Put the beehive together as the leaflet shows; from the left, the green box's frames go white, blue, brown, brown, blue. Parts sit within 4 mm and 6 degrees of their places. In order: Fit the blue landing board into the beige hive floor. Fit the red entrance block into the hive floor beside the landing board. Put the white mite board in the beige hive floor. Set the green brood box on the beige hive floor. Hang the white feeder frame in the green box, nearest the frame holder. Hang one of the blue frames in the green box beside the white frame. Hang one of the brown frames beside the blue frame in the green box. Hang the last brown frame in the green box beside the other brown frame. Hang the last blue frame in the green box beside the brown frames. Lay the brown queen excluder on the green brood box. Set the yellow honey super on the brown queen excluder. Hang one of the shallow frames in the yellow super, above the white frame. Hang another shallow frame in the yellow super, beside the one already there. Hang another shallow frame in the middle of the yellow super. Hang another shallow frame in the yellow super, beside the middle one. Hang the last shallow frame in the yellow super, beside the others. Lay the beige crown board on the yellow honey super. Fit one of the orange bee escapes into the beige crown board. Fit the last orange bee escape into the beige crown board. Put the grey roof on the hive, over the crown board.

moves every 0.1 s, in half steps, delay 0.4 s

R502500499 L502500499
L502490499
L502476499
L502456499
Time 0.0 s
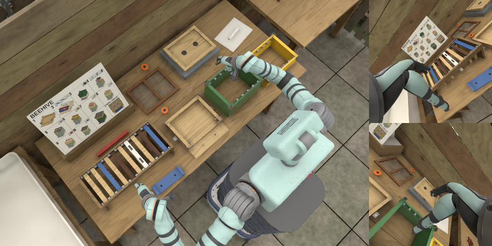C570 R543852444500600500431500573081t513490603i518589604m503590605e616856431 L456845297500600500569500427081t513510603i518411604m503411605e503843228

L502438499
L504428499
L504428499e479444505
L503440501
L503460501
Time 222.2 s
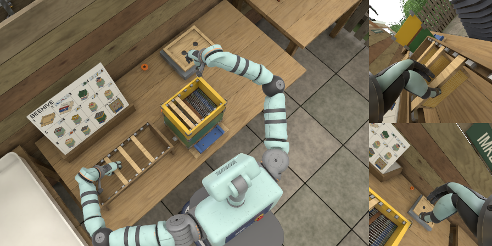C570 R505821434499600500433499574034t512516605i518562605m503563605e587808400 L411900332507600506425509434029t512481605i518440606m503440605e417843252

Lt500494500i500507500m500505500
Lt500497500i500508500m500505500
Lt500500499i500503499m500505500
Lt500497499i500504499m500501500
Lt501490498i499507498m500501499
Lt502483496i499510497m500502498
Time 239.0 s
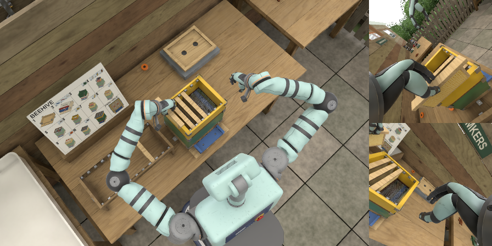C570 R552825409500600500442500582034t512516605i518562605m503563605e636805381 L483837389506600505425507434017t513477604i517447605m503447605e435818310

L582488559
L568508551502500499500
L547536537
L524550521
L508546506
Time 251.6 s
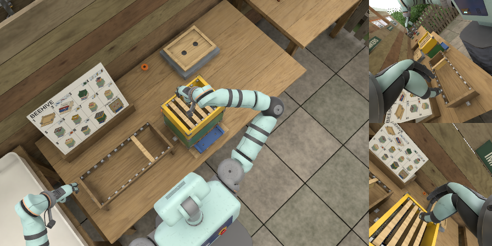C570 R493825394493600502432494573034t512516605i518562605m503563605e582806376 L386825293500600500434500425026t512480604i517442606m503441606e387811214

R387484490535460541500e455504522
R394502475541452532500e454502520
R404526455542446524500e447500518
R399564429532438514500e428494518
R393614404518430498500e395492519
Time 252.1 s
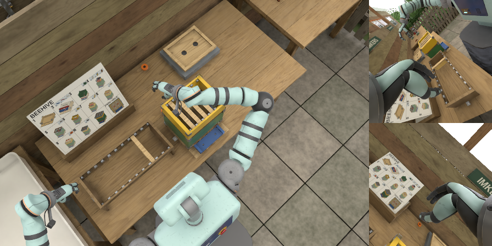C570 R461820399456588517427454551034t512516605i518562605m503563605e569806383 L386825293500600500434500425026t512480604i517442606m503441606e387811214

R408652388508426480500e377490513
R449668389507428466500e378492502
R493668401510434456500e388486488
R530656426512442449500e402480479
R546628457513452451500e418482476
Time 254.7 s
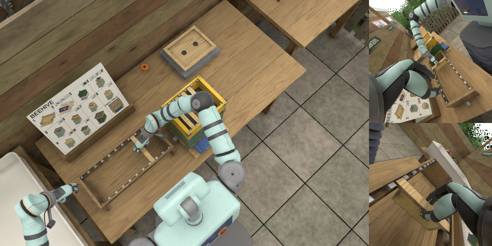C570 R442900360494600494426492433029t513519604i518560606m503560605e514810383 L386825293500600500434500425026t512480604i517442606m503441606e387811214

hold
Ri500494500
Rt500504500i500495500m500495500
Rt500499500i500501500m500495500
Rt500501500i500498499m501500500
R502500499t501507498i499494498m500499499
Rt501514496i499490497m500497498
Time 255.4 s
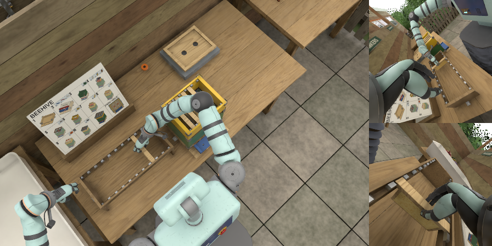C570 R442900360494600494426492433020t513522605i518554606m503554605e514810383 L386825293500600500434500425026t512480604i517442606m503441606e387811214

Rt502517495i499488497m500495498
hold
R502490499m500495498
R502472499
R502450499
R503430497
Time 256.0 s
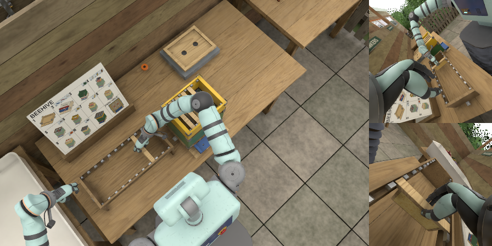C570 R442900360494600494426492433018t513524604i517553606m503554605e514810383 L386825293500600500434500425026t512480604i517442606m503441606e387811214

R503414497
R502400499
R502394499
R504394499
R510394503
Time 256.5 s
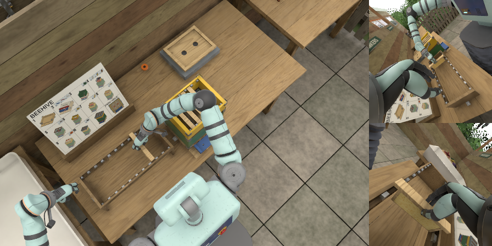C570 R442885360493600495426491433018t513524604i517553606m503554605e517798380 L386825293500600500434500425026t512480604i517442606m503441606e387811214

R519396512
R534406524e560476496
R554420539e573496511
R570438550e582508516
R579458557e583522520
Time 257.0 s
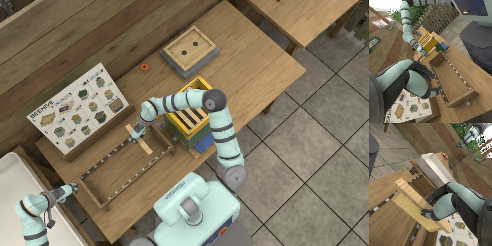C570 R443858361493600495426492433018t513524604i517553606m503554605e524784374 L386825293500600500434500425026t512480604i517442606m503441606e387811214

R585474562e581530519
R588484565e577534516
R588486565e570530508
R588486565e563530504
R588486565e558534503
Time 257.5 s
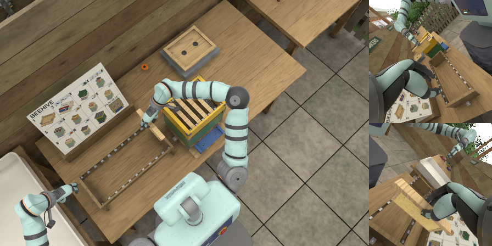C570 R462839375493600494426491433018t513524604i517553606m503554605e549784377 L386825293500600500434500425026t512480604i517442606m503441606e387811214

R588486565e550526498
R590488564t501515496i500489496e540518495
R587488563
R587486563
R588486565
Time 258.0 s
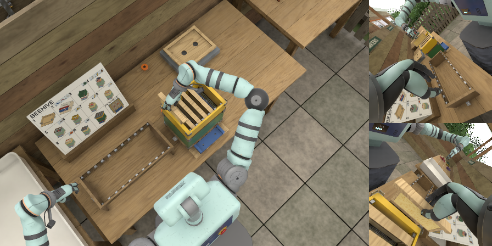C570 R486835393493600494426491433018t513524604i517553606m503554605e567792377 L386825293500600500434500425026t512480604i517442606m503441606e387811214

R587492563
R582502561
R568522551
R548546534
R528554520e505524509
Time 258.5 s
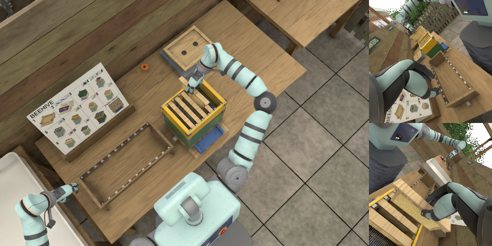C570 R510831411493600494426491433018t512523604i518552605m503554605e575797376 L386825293500600500434500425026t512480604i517442606m503441606e387811214

R513546506500500500500
R504532501t502517495
R501516497
R501506497
hold
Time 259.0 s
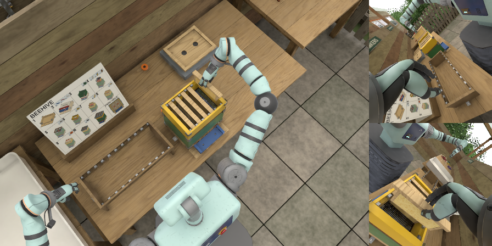C570 R521841420493600494426490433018t512523604i518552605m503554605e576801378 L386825293500600500434500425026t512480604i517442606m503441606e387811214

hold
hold
R498510494501502496500
R497526492499506490500
R500550494497504491500
R501568496498502494500
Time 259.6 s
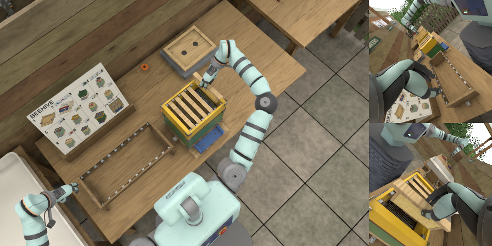C570 R521843420493600494426491433018t512523604i518552605m503554605e576802378 L386825293500600500434500425026t512480604i517442606m503441606e387811214

R501566497
R504552499500500500500
R503532497
R501518497500500500500
R499510498
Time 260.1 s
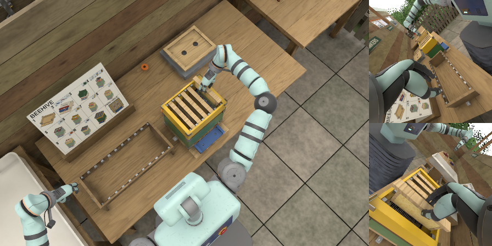C570 R521856419499600492424495436018t512523604i518552605m503554605e576805380 L386825293500600500434500425026t512480604i517442606m503441606e387811214

Rt503517495m500496499
R500502500
R501500502
R498500501
hold
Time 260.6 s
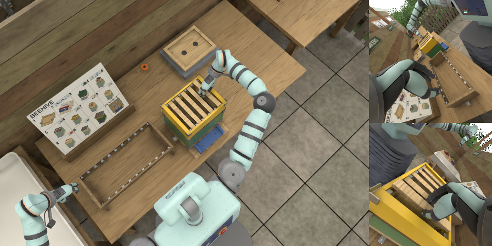C570 R521863419500600492424494436018t512523604i518552605m503554605e576806380 L386825293500600500434500425026t512480604i517442606m503441606e387811214

R501502497501500502500
R501506497503500503500
R503510497
R504510499503500501500
R503510497
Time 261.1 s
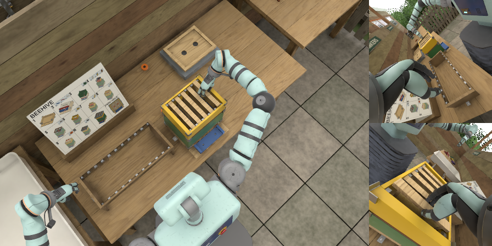C570 R521863419499600492424494436018t512523604i518552605m503554605e575806381 L386825293500600500434500425026t512480604i517442606m503441606e387811214

R501510497
R501508497
hold
hold
hold
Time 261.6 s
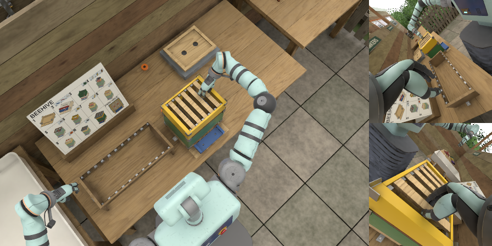C570 R521866419498600494424494436018t512523604i518553605m503554605e576807380 L386825293500600500434500425026t512480604i517442606m503441606e387811214

Rt501508498i499495498m500498499
Rt499500500i500499500m500499500
Rt500499500i500501500m500501500
Rt500498500i500501500m500502500
Rt500498500i500502500m500503500
Rt500497500i500503500m500503500
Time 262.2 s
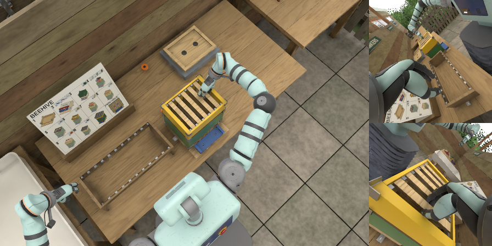C570 R521866419498600494424494436019t512523604i518554605m503554605e576807380 L386825293500600500434500425026t512480604i517442606m503441606e387811214

Rt500496500
Rt500495500m500502500
R502502499
Rt501495500m500503500
R502492499t501495500
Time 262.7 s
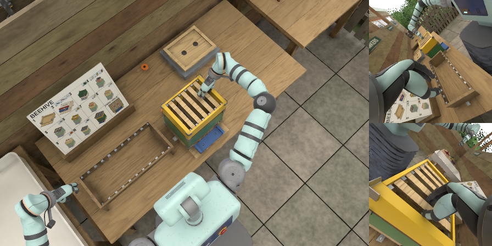C570 R521866419498600494424495436023t512522604i518557606m503557605e576807380 L386825293500600500434500425026t512480604i517442606m503441606e387811214

R502474499t500494500m500504501
R502458499m500501501
R501450497t500501500i500501499
R501446496t500503500i500501500m500499500
R501444497t500504500
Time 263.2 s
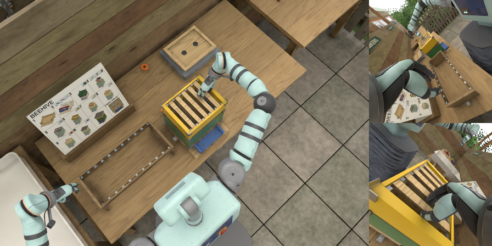C570 R521864419498600494424495436029t513517604i518557606m503559605e576807380 L386825293500600500434500425026t512480604i517442606m503441606e387811214

R501450497
R499460498
R500472500
R502486499
R501494497
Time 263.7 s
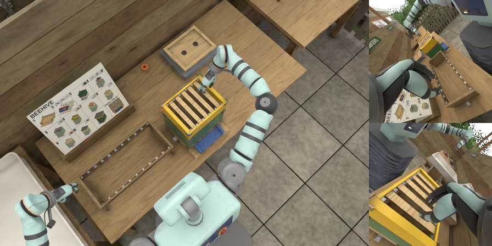C570 R521850419498600494424495436028t513519604i518558606m503559605e577804379 L386825293500600500434500425026t512480604i517442606m503441606e387811214

hold
hold
hold
hold
hold
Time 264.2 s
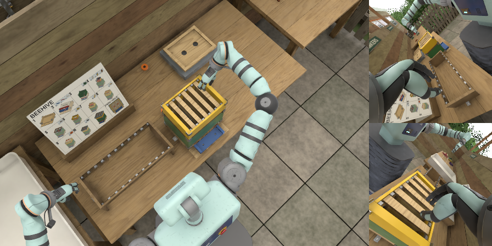C570 R521845419498600494424494436027t513520604i518558606m503559605e577803378 L386825293500600500434500425026t512480604i517442606m503441606e387811214

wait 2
B500499501
B498495503
R501502497 B496490506
B494485509
B492480512
B490474515
B488469518
B486465521
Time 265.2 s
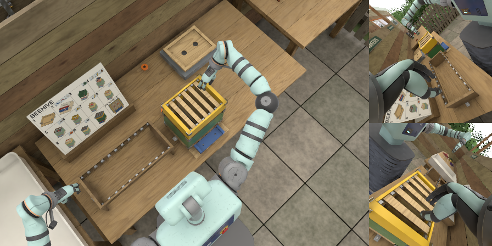C570 R522845420498600494425495434027t513520604i518558606m503559605e579803381 L389825292501600500436500424026t512480604i517442606m503441606e392811213

B485461523
B483457526
B482453528
B481449530
B479446532
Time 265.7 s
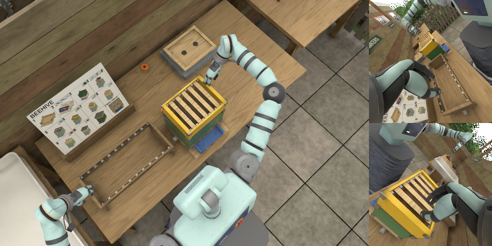C570 R528845427499600494430495429027t513520604i518558606m503559605e588803393 L405825290500600500441500419026t512480604i517442606m503441606e414811212

B478443534
B477440536
B477437537
B476436538
B476434539
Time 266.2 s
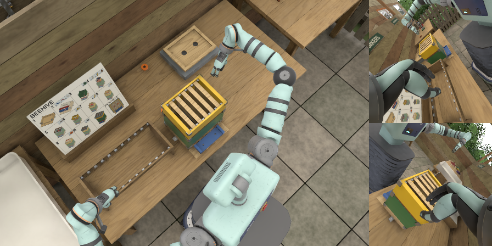C570 R537845440499600494439495421027t513520604i518558606m503559605e600803413 L432825289500600500452500413026t512480604i517442606m503441606e450811212

B476433539
B475433540
B475433540
B475433540
B475434539
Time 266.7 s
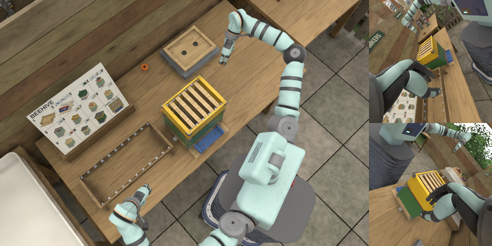C570 R546845457500600494451495413027t513520604i518558606m503559605e612803440 L464825292500600500465500406026t512480604i517442606m503441606e493811219

B476435538
B476436538
B477438537
B478440535
B478442534
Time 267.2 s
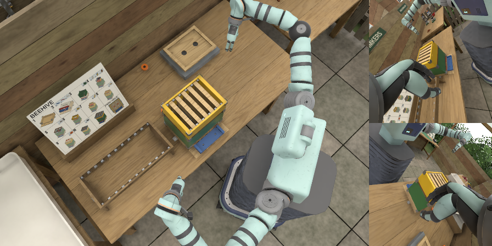C570 R552845476501600494465494406027t513520604i518558606m503559605e620803469 L497825300500600500480500402026t512480604i517442606m503441606e536811232

B479446533
B481449530
B482453528
B483457526
B485461523
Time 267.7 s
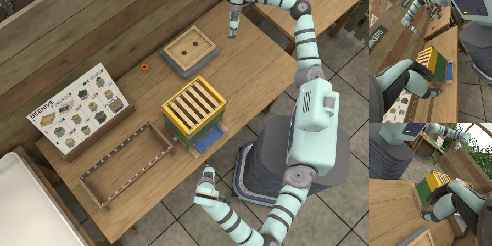C570 R555845494502600494479494402027t513520604i518558606m503559605e624803496 L524825312500600500494500400026t512480604i517442606m503441606e573811250

B487465520
B488470518
B490475515
B492480512
B494485509
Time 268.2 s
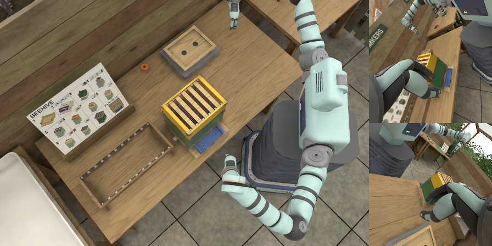C570 R555845505502600494487494401027t513520604i518558606m503559605e624803512 L541825321500600500502500400026t512480604i517442606m503441606e593811262

B496490506
hold
hold
R501498496
hold
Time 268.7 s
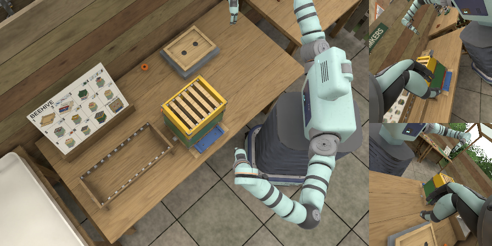C570 R555845512503600494492494400027t513520604i518558606m503559605e623803523 L550825328500600500507500400026t512480604i517442606m503441606e607811273

hold
hold
hold
hold
R502502499 L502502499
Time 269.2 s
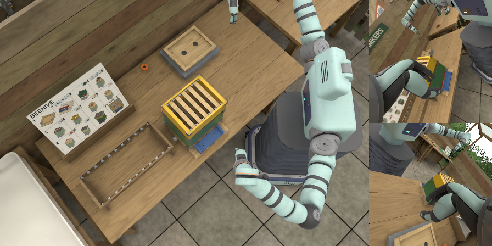C570 R555845511503600494492494400027t513520604i518558606m503559605e623803523 L550825327500600500507500400026t512480604i517442606m503441606e607811273

R502510499e497518503 L502510499e496514499
R500524500e496540508 L500524500e491530499
R498538501499500498500e495556510 L498538501499500498500e489544498
R498546501e498560511 L498546501e490548497
R502552499e499560511 L500550500e494550496
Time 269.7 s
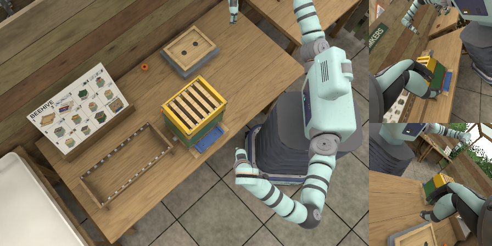C570 R555845511503600494492494400027t513520604i518558606m503559605e623803523 L550826327500600500507500400026t512480604i517442606m503441606e607811273

R502548499500500500500e499560509 L502548499e494550496
R502540499e498556507 L502542499e492548496
R502538499e498552505 L502540499e493544498
R502544499e498556505 L502544499e493548498
R502544499e496558506 L502542499e490550497
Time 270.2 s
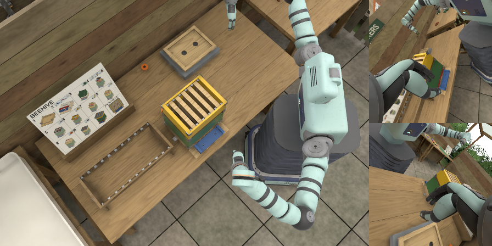C570 R554859512504600494492495400027t513520604i518558606m503559605e622821526 L549839327501600500508500400026t512480604i517442606m503441606e605825271

R502540499e498556505 L502540499e493548498
R502542499e497554503 L504542499e493548498
R502542499e497554503 L504542499e493550498
R502542499e497554503 L502544499e493548498
R504540501e499552503 L504540501e496546499
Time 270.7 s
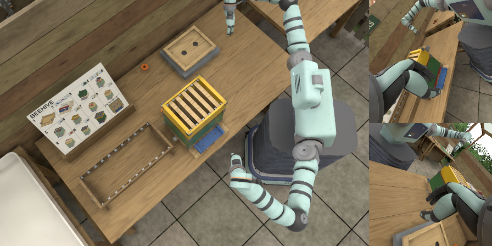C570 R554871512504600494492495400027t513520604i518558606m503559605e622836528 L549851327501600500508500400026t512480604i517442606m503441606e604839270

R506536500e500546500 L506536500e497542499
R506530498e501538497 L506532500e500538500
R506520500e500532494 L508520499e494538502
R506508500501500502500e500518494 L508508497501500502500e492530503
R504498499e501504497 L504500499e496512501
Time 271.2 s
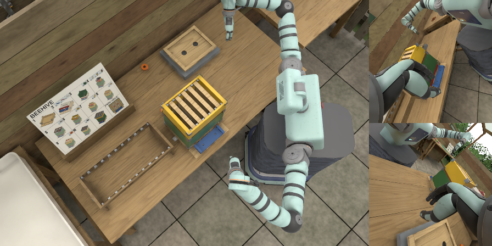C570 R554883512504600494492495400027t513520604i518558606m503559605e622850528 L549863327501600500508500400026t512480604i517442606m503441606e603851270

R504496499
L504502501
hold
Rt500499501i500501500m500501500
R492506501500504500500t500494501i500507500m500506500
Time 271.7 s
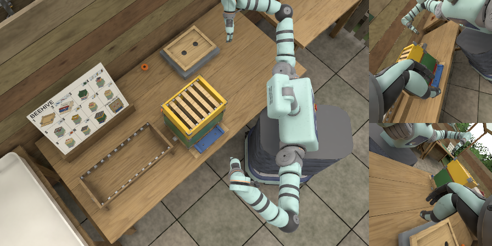C570 R555884511502600495492495400027t513520604i518558606m503559605e623854527 L550864327500600500508500400026t512480604i517442606m503441606e603856270

R477512501500510500500t500488500i500512500m500512500
R455524505500518500500t500484500i500516500m500516500
R435532508503526501500t500482500i500517500m500518500
R425536509504532501500t500486500i499514500m500513500
R420538508503536501500
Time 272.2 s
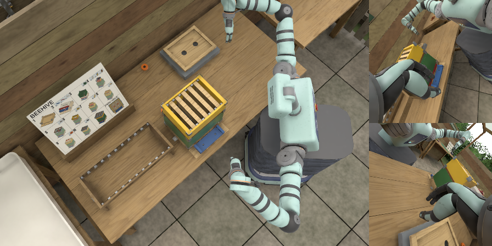C570 R553886512503600494489495401037t513515605i518564606m503564606e622855528 L550865327500600500508500400026t512480604i517442606m503441606e603856270

R417540510503536501500
R417540510504536501500
R417538510505536502500
R417538510503536503500
R419538509503534503500
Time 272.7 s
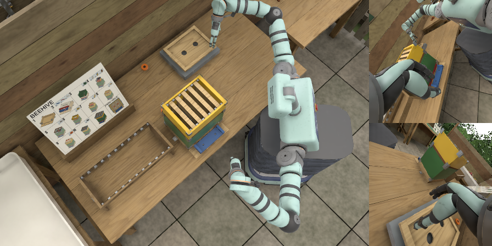C570 R534894514502600496463497407074t513496605i517583606m503582606e612861529 L550865327500600500508500400026t512480604i517442606m503441606e603856270

R422536508504532501500
R437528507504526501500
R457520504503518503500
R477512501501512504500
R490504501501506502500
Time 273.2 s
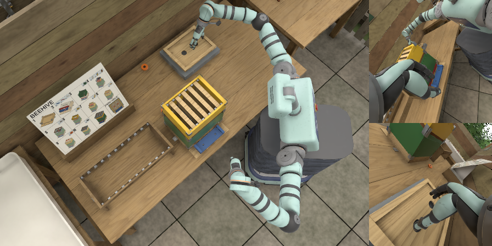C570 R509906517502600498433500426075t513496605i517584606m503582606e593872525 L550865327500600500508500400026t512480604i517442606m503441606e603856270

R496502501
hold
hold
R502502499
R500516500
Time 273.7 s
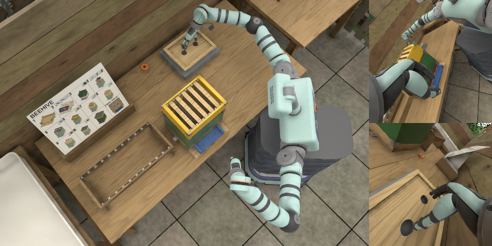C570 R502909517501600499426500433075t513496605i517584606m503582606e588874523 L550865327500600500508500400026t512480604i517442606m503441606e603856270

R500532500502502499500
R501542502
R500542500
R502534499
R502522499501500502500
R502512499
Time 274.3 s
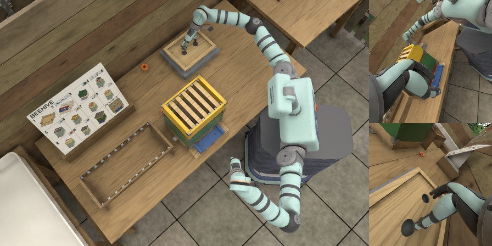C570 R502914518501600500426501433075t513496605i517584606m503582606e588877523 L550865327500600500508500400026t512480604i517442606m503441606e603856270

R502506499
hold
Rm501501500
hold
hold
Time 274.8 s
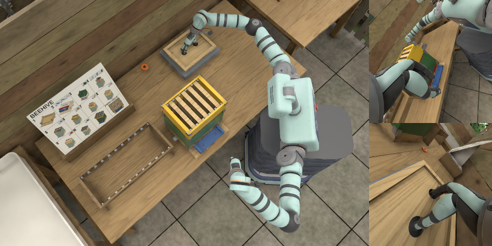C570 R502921518500600500425500433075t513496605i517584606m503583606e589879524 L550865327500600500508500400026t512480604i517442606m503441606e603856270

Rt500504500i500497500m500496500
hold
Ri500497500m499496500
Rt500503500i501498500m500496500
Rt500503500i501497500m500496500
Rm500495500
Rt500503500i500498500m500495500
